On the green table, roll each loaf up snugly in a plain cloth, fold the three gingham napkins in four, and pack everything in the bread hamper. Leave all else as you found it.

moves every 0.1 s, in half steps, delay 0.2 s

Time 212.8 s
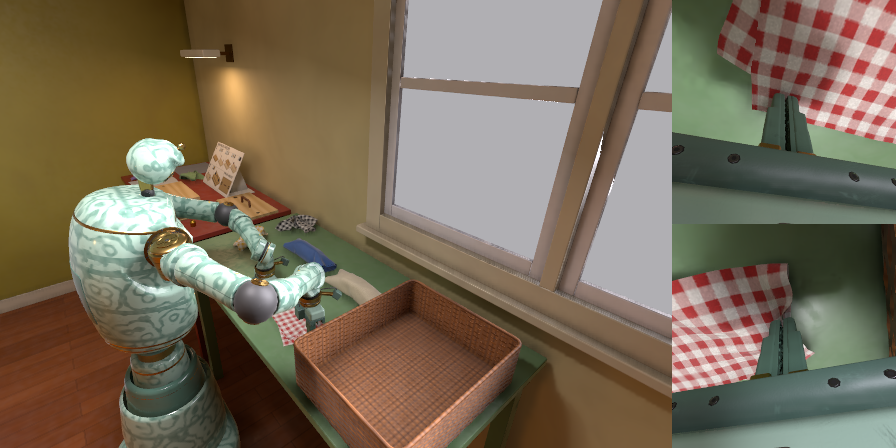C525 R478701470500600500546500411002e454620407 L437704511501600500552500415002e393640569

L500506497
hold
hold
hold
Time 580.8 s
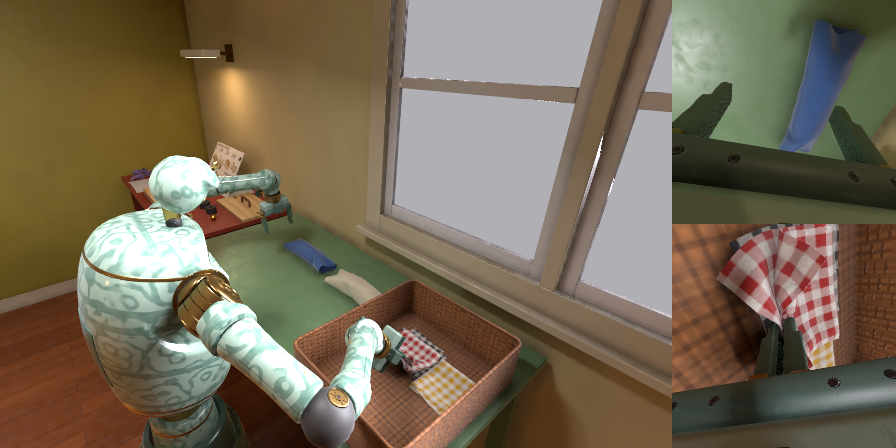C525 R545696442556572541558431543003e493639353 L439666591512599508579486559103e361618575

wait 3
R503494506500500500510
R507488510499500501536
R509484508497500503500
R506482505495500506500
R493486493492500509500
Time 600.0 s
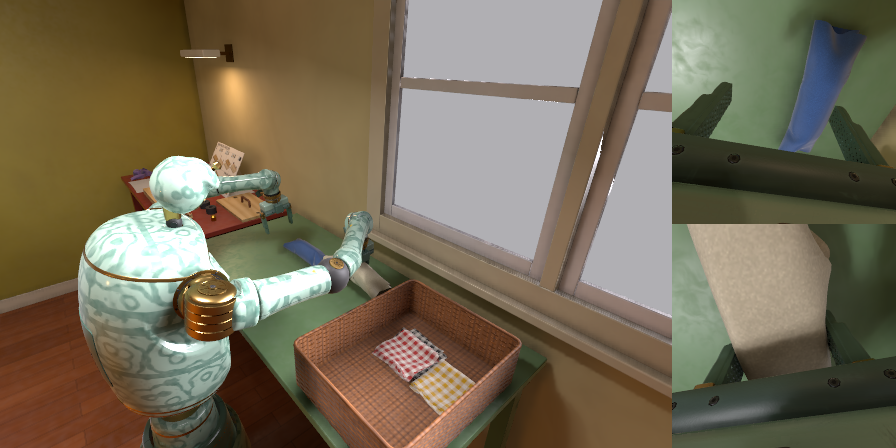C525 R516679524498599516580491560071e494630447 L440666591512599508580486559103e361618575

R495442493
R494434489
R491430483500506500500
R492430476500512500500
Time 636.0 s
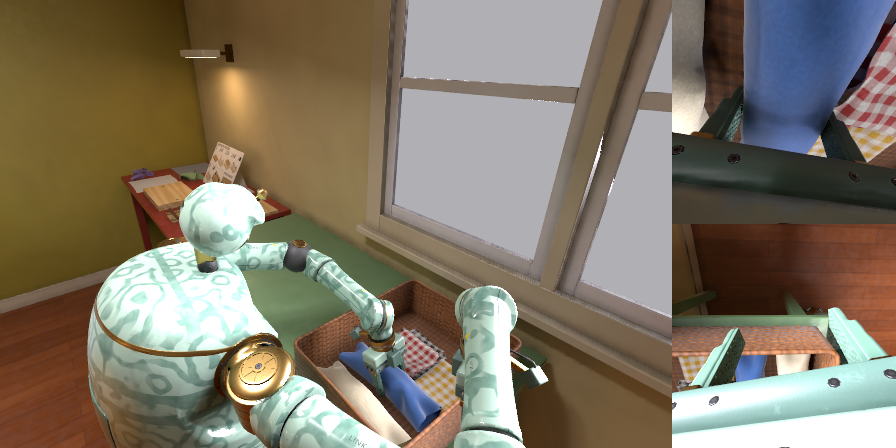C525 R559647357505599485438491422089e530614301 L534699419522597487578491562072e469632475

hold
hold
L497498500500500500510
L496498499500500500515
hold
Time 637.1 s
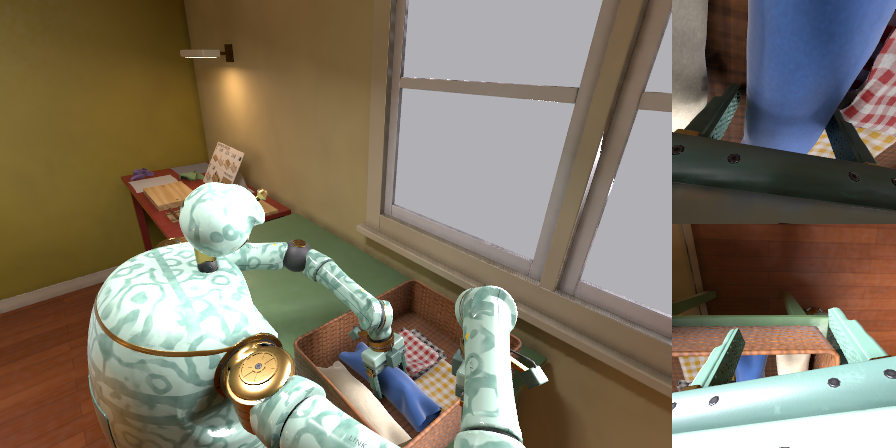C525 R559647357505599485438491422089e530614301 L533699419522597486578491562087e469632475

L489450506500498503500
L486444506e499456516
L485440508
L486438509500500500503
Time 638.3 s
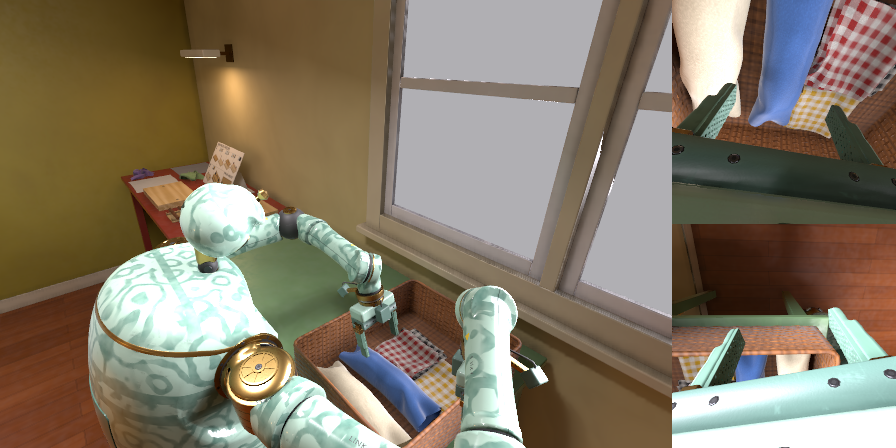C525 R559647357505599485438491422089e530614301 L525667425521597488578491562095e465610486

L472454531503502503500
L469458534
L468462538
L465466541500500503503
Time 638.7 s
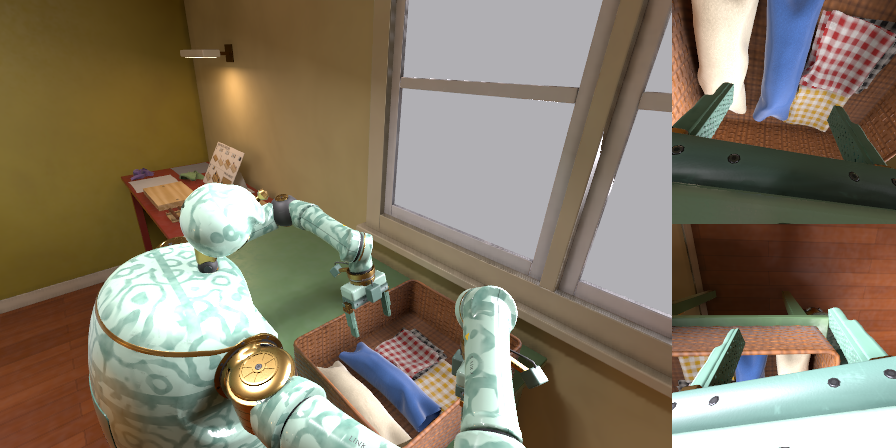C525 R559647357505599485438491422089e530614301 L519656431520597489580491560100e460602492

L464470543
L464472543
L462474544501500501500
L464476545501500501503
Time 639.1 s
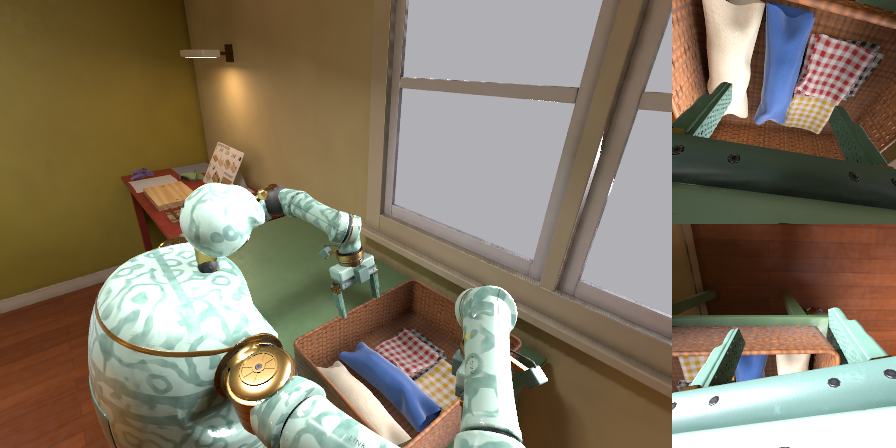C525 R559647357505599485438491422089e530614301 L512649440519598489580492560103e452597499

L464480545501500501500
L462482547
L461482546501500501500
L462484547501500501503
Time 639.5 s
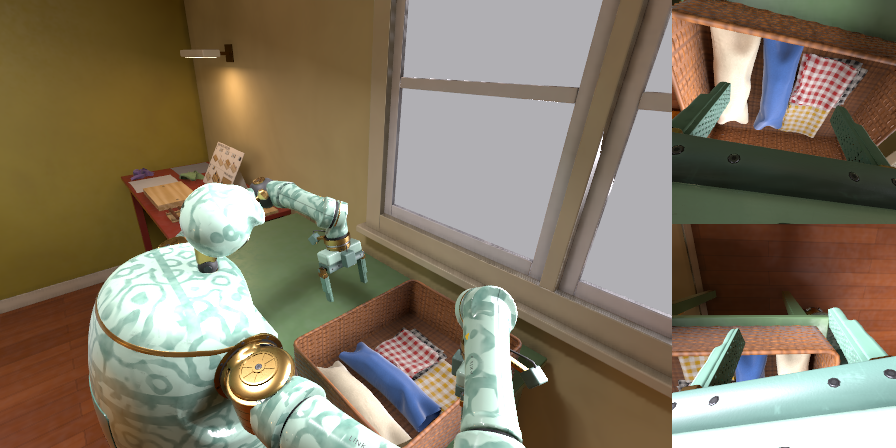C525 R559647357505599485438491422089e530614301 L504644450518598490580491560106e442595507

L461488548
L460492550501500501500
L460494550
L464494548501500501500
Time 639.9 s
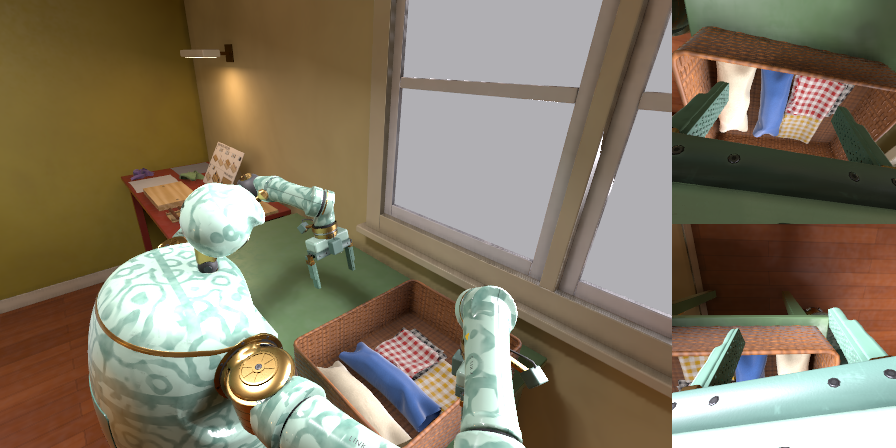C525 R559647357505599485438491422089e530614301 L496641460518598490580491560109e431594513

L472496537
L481498523
L489500512501500501500
hold
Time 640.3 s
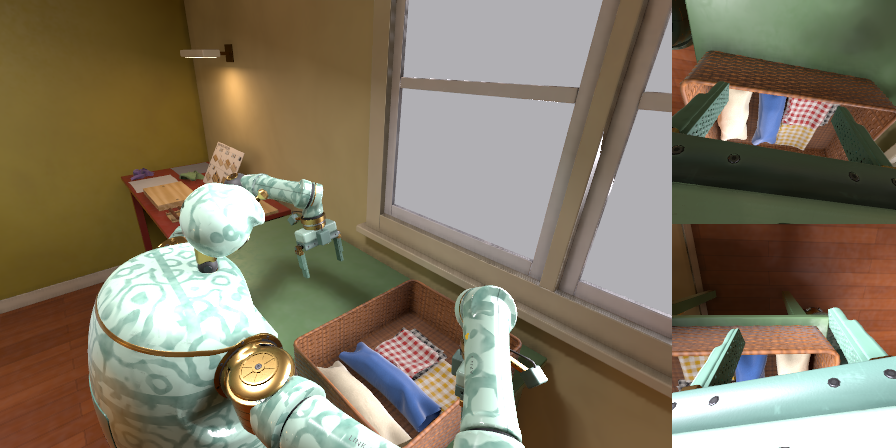C525 R559647357505599485438491422089e530614301 L488640470518598491580491560109e421595518

hold
hold
hold
hold
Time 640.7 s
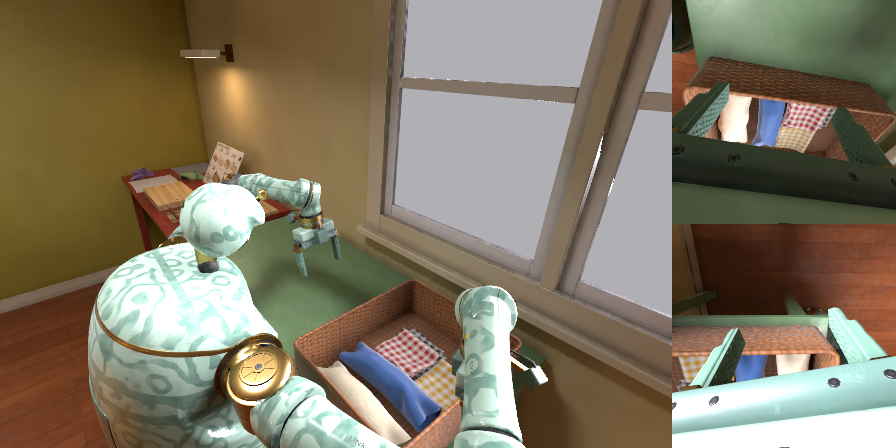C525 R559647357505599485438491422089e530614301 L487640472517598491580491559109e419596519

hold
hold
hold
hold
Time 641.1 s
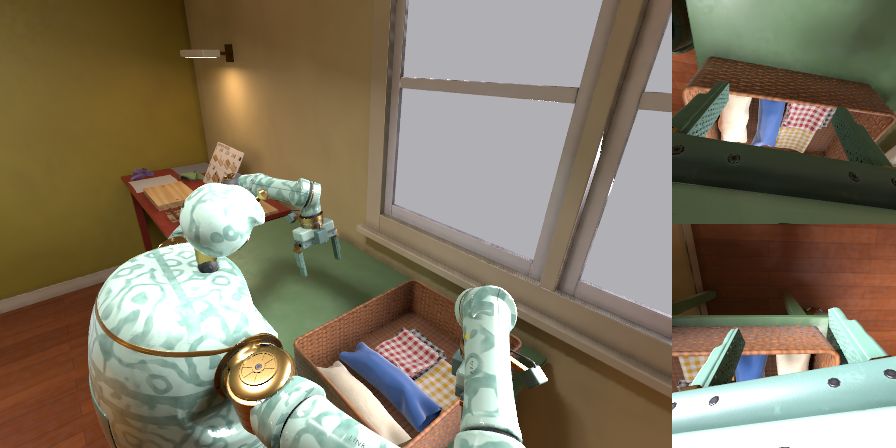C525 R559647357505599485438491422089e530614301 L487640472517598491580491560109e419596519

hold
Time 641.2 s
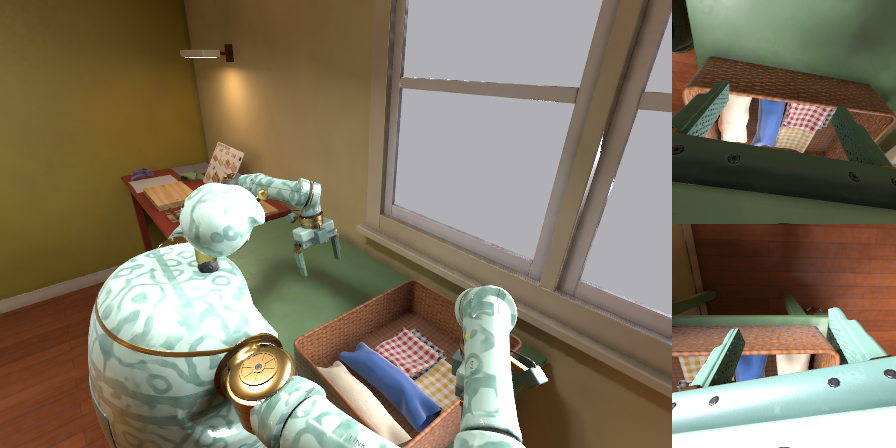C525 R559647357505599485438491422089e530614301 L487640472517598491580491560109e419596519

hold
hold
hold
hold
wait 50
done
